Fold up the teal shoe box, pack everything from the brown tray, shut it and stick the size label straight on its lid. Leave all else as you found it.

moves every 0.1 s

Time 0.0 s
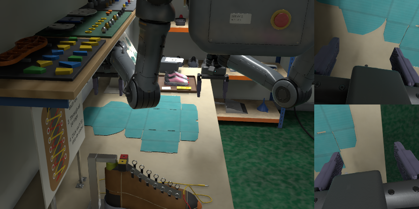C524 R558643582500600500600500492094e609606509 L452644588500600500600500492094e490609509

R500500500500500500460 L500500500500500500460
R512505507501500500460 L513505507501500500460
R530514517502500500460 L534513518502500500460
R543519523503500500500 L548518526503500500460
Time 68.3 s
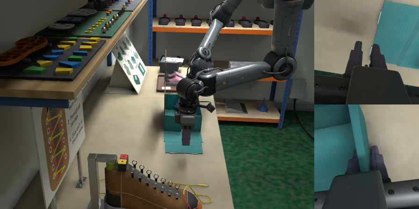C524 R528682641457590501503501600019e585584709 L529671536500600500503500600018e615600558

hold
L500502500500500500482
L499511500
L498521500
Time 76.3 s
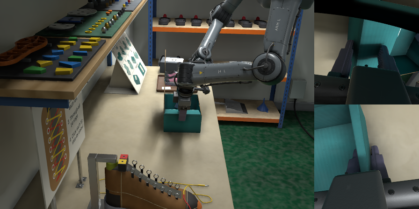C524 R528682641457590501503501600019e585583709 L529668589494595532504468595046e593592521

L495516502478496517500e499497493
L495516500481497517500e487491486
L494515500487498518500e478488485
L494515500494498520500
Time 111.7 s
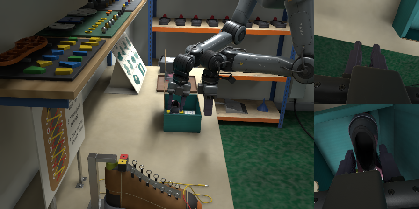C524 R522671603486599501401486504044e594594664 L553654565500600500503500600019e631595535

R499542501
R500530501
R501516501
hold
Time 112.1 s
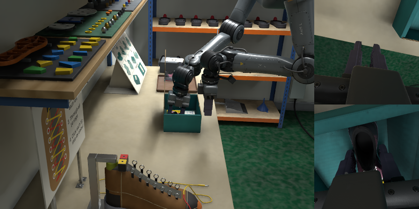C524 R522682603486599500401486504044e590592661 L553654565500600500503500600019e631595535

R500501501
hold
hold
R500499500500500500513
hold
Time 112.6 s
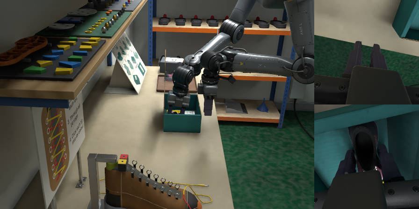C524 R522682604485599500401486504044e590592661 L553654565500600500503500600019e631595535

R500500501
hold
hold
hold
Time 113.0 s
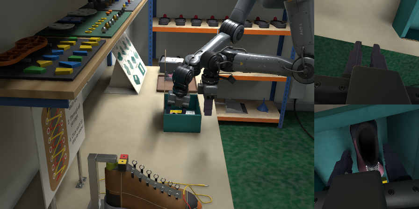C524 R522682604486599500401486504057e590592661 L553654565500600500503500600019e631595535

R501497500
R503477500
R506457500
R508449503500501500500
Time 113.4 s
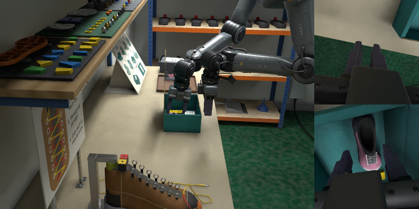C524 R524672604485599500401485504057e594594665 L553654565500600500503500600019e631595535

R508451510500503499500
R505470534500511499500
R503491559499518498500
R503502572499521498500
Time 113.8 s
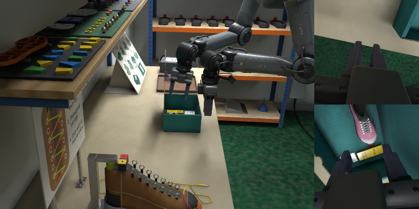C524 R526658618487599501403487519057e604598673 L553654565500600500503500600019e631595535

R502504572499522498500
R502504571499522498500
R502504571499522498500
R502504571499522499500
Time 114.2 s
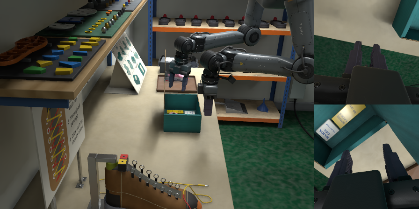C524 R527660650490600502414491550057e617600679 L553654565500600500503500600019e631595535

R501504571499522499500
R501504571499522498500
R500504570499522498500
R500504570499522499500
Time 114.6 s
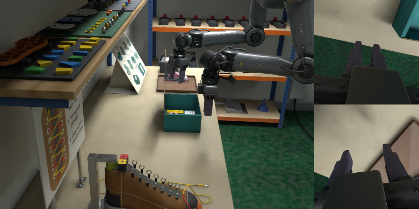C524 R528662682494600503436494576057e622600679 L553654565500600500503500600019e631595535

R500504571499522499500
R500504571499522498500
R499504570499522498500
R499503570499522499500
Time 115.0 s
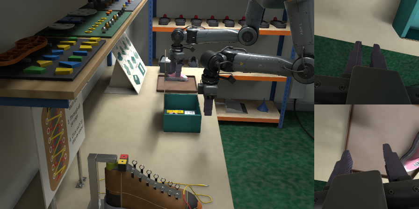C524 R529664713497600502465497594057e615599681 L553654565500600500503500600019e631595535

R500503571499522499500
R500504570499522498500
R499503565499520498500
R499501540500512499500
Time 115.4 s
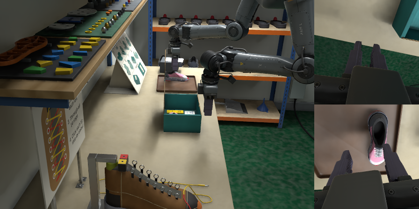C524 R529665744500600500497500600057e602596692 L553654565500600500503500600019e631595535

R499500513
hold
hold
hold
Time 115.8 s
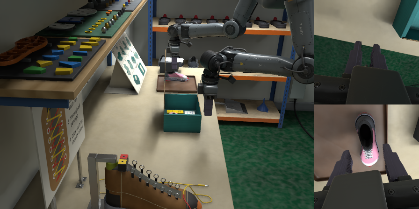C524 R529665747500600500501500600057e601595694 L553654565500600500503500600019e631595535

hold
R504520501500501500500
R508538502
R507541501500501500500
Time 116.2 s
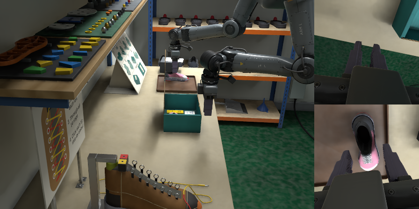C524 R531674748500600500502500600057e601595695 L553654565500600500503500600019e631595535

R502533500
R499519500
hold
hold
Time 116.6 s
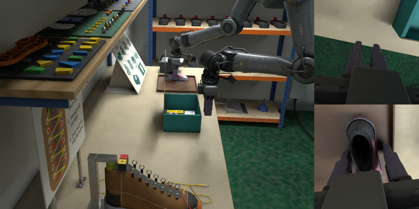C524 R531683748500600500502500600057e598593698 L553654565500600500503500600019e631595535

hold
R500500499500500500460
R500500500500500500460
R501500500500500500460
hold
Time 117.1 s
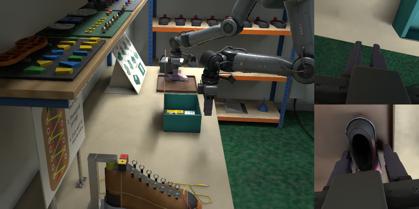C524 R531683748500600500502500600053e598593698 L553654565500600500503500600019e631595535

hold
R499500500500500500460
R499497500500500500490
R500477500500500500490
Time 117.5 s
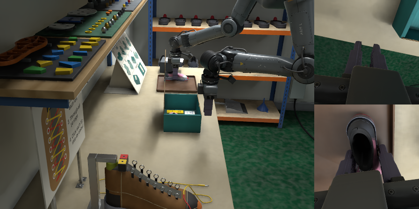C524 R531682748500600500502500600044e599593697 L553654565500600500503500600019e631595535

R500455499500500500490
R500446496500498500500
R501448487499494500500
R503462466499485500500
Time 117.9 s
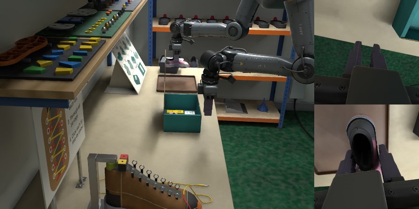C524 R531659743499600500495500600044e604596691 L553654565500600500503500600019e631595535

R504478445500476499500
R506492434500471499500
R506498432499470500500
R506500431499470500500
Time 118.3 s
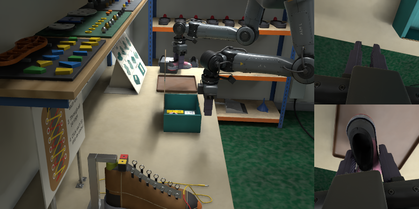C524 R534655715500600500454499589044e614600679 L553654565500600500503500600019e631595535

R506500431499469500500
R506500431499469500500
R505500431500469500500
R505500431500469500500
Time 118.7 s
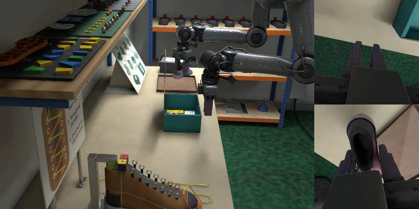C524 R536655684500600501418499558044e624600673 L553654565500600500503500600019e631595535

R506500431499470499500e510499498
R505500430499470499500e504499499
R505500430499470500500e498500498
R504500431499475500500e491500497
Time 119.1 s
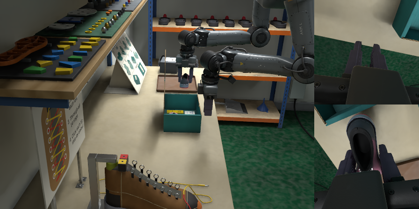C524 R538655654500600500401500517044e626600673 L553654565500600500503500600019e631595535

R503500431499482500500e485500495
R501499432500490500500e480500492
R499499433e476499488
R498500434e473496483
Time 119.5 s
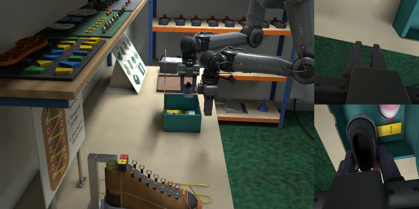C524 R538655624501600501400501504044e617600670 L553654565500600500503500600019e631595535

R498502436499500501500
R499516449
R500532465499500500500
R500545483
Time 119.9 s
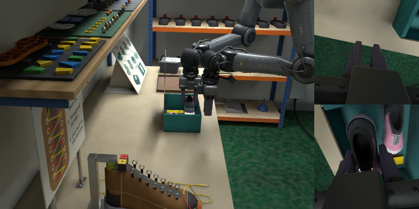C524 R538665604500600500400500504044e605597663 L553654565500600500503500600019e631595535

R499550495
R500544501
R500532501
R500518501
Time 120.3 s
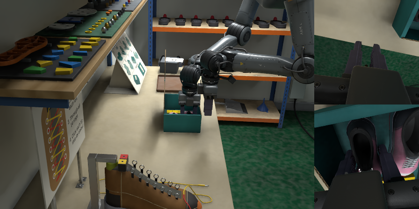C524 R538682604500600500400500504044e599595662 L553654565500600500503500600019e631595535

hold
hold
hold
R500500500500500500513 L493497498501517501537
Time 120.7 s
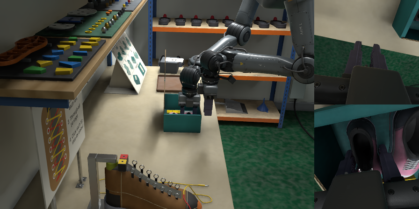C524 R538683604500600499400500504044e599595662 L552654565500600500507500600019e631595535

L485493496501535501500
L483492495502540502500
R499497499 L483492494502540502500
R501482500 L485492496502540502500
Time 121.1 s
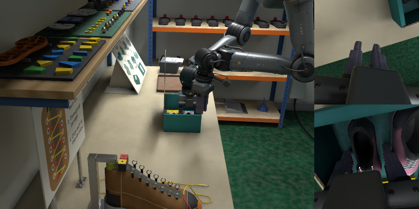C524 R538681604500600500400500504057e599595662 L545650563499600504563498577019e632596543

R500466500 L483492495502541502500
R500460501 L484493495501541502500e490504515
R500460501 L484492495501541502500e488504512
R500460500 L484492495502540502500e486504515
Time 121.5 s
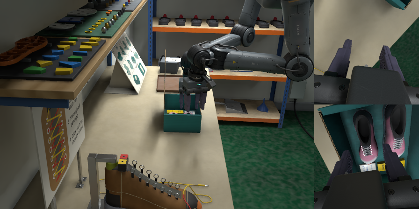C524 R538663604500600499400500504057e604597663 L538647560499600507597499525056e628598550

R500462500 L485493496502537502500e486503515
R501477500 L491496497501523501500e491501509
R500492500 L498498499500508500500
L500500500
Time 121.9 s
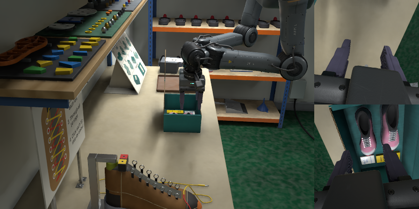C524 R538655604500600499400500504057e607597662 L535645560501600509600500496056e624598554

hold
hold
R500500502
R498500507
R495499515
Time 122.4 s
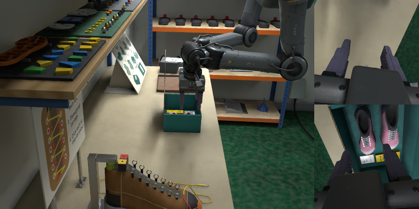C524 R537655605500600499400500504057e607597662 L534645559501600509600500497056e623598554

R493499522501501499500
R493498530e508503509
R493497537500500499500e512504513
R494497543499500498500e512504514
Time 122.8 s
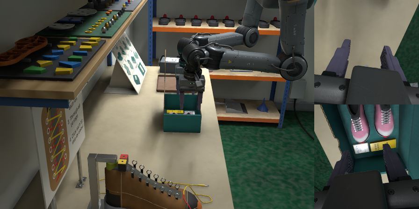C524 R534654618501600500400501505057e610598666 L535645559501600509600500497056e623599554

R495496546e512503515
R498494549499501499500e512503517
R501493551499501499500e512502517
R503492549498500500500e512502517
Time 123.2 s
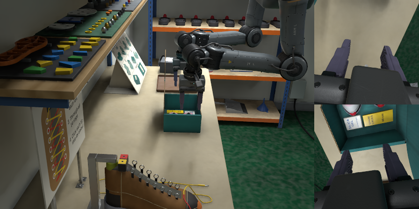C524 R533651640503600497400503506057e616600672 L535645560501600509600500497056e623599554

R505492547498499500500e512501517
R507492543498499501500e511500516
R507492536498499502500e510500514
R506492530498499502500e508500512
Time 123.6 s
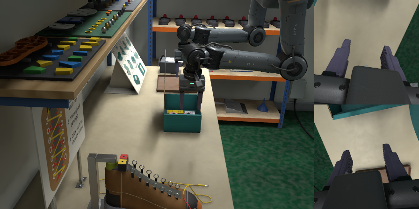C524 R536648659502600493400502504057e622600679 L534645560501600509600500497056e623599554

R505493524498500501500e506500510
R504495517499500501500e504499508
R502497509e502499506
R501499503e501500503
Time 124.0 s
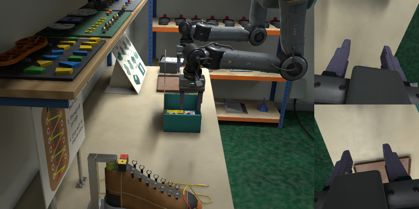C524 R538645667500600491400500504057e624600681 L534645560501600509600500497056e623598554

Re500500501
hold
hold
R477496502 L478496500
R455492504 L455491500
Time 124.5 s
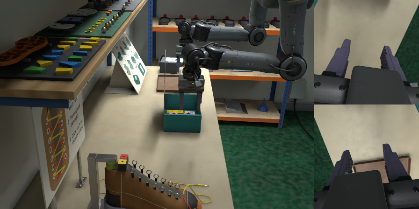C524 R536645667500600492400501504057e620600681 L532645560501600509600499497056e620599554

R445487502499500501500 L445487501501500501500
R454488497498499501500 L454488505502500501500
R469492486498500500500 L470492516
R478494475498500500500 L480494526501500500500
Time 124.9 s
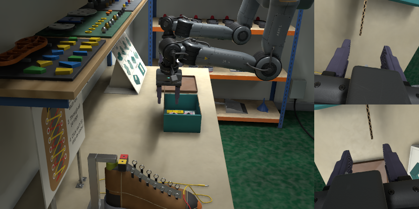C524 R516641667500599490400500503057e602597675 L513640562500599511600500497056e600599557

R489497468 L491497532
R497499468e492498492 L498499533
R500500480 L502501521
hold
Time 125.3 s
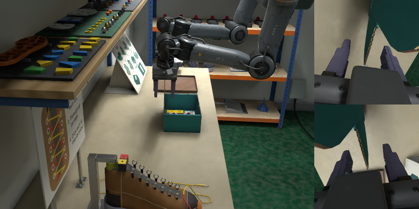C524 R512639653500599488400500503057e597596672 L509639575500599511600500497056e597599558

R500500499
L500500500
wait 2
R500500500500500500460 L500500500500500500460
R500500500500500500460 L500500500500500500460
R500500500500500500460 L500500500500500500460
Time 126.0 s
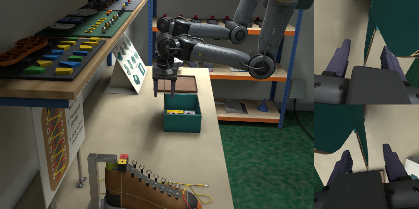C524 R512639653500599488400500503057e597596671 L509639575500599511600500497056e597599559

hold
L500500500500500500460
R500500500500500500460 L500500500500500500468
R500500500500500500472
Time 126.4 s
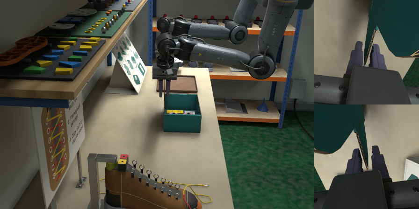C524 R512639653500599488400500503017e597596671 L509639575500599511600500497014e597599559

hold
hold
hold
hold
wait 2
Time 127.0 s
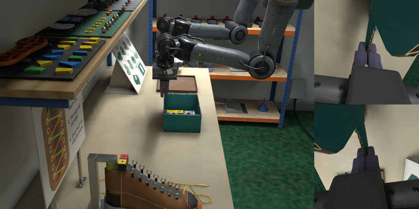C524 R512639653500599488400500503005e597596671 L509639575500599511600500497006e597599559

Re505501497
hold
Re507501494
hold
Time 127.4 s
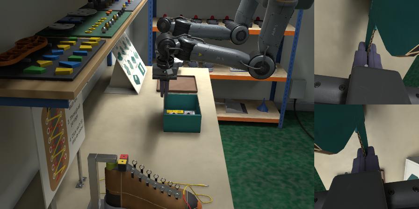C524 R512639653500599488400500503005e599596670 L509639575500599511600500497006e597599559

Re506501493
R503500500500506500500 L503500500500494500500
R507500500500516500500 L507500500501485500500
R511500498500526500500 L511500502501475500500
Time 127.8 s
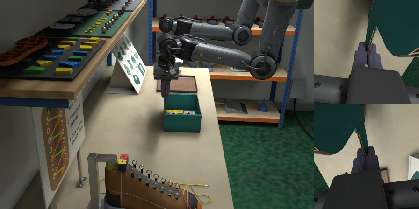C524 R513639653498599489401500515005e602597669 L511639575499599512600500508006e599599558

R515500496500533500500 L514500504500467500500
R515500493500537500500 L516500506500462500500
R515501490500538500500 L515500509500461500500e508500477
R513500487499538499500 L513500512500462499500e501499475
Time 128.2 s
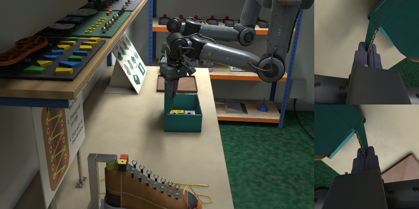C524 R519639651492599492423499564005e608599675 L517639577492599509581501559006e605600550

R511500485499538499500 L512500514500462499500e496498477
R508501483500538500500 L510500516501462500500e491497478
R507501483500538500500 L508500517501462500500e487497482
R506501483499536500500 L506501516501464501500e488497486
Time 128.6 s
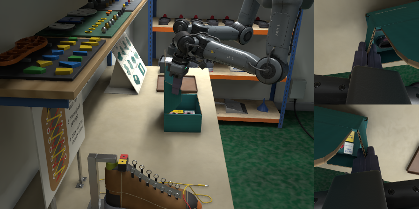C524 R524639644488599497472499596005e605598682 L522639583488599503534501594006e601599540

R505502484499533502500 L505501515501467503500e487496487
R508506488499525508500 L509505512502475508500e499497485
R513510493499513515500 L513509507502487515500e518498482
R520516497500505521500 L519515503501496520500
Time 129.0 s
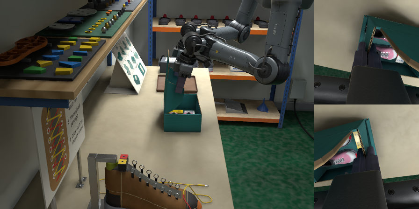C524 R527641639475597501509501600005e607598686 L525641588474597500497500600006e601597532

R521520499501502525500e575507492 L521519501501499524500
R520523499502500525500e581500491 L520520499501500527500e565494495
R518524500502500525500e566493501 L519522500500500527500e555490492
R516525500501500525500e543491511 L515523501500501527500e535489489
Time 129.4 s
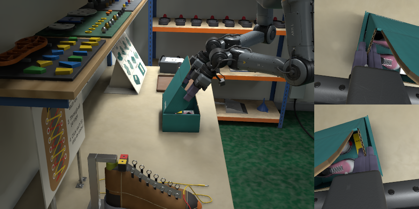C524 R534648639442582503510503599002e639598684 L533648588444583500496497600006e625594528

R512525500502500524500 L512523501501501526500
R510523500502500521500 L510522501501501523500
R506520500502500519500 L508520500500501521500
R504514500501500513500 L505514501500501514500
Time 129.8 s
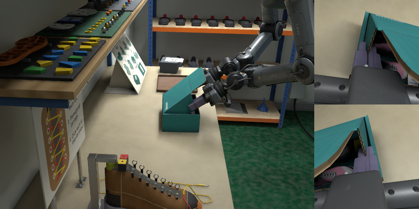C524 R539659639415552504508506600002e646596687 L537659588415553501498495600005e631593528

R502506500 L503506501500501506500
hold
R499500500501500499500
R500501500501500499540 L501501501500500500540
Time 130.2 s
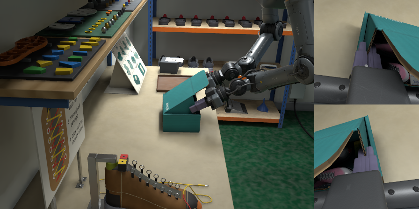C524 R540660639412548503507506600002e646596687 L538660588413549502499494600005e631593529

R500501500501500499540 L501501501500500500540
R500501500501501499540 L501501501500501500540
R500501499501501499540 L501501501499501500540
R500500499501500499540 L501501500499500500540
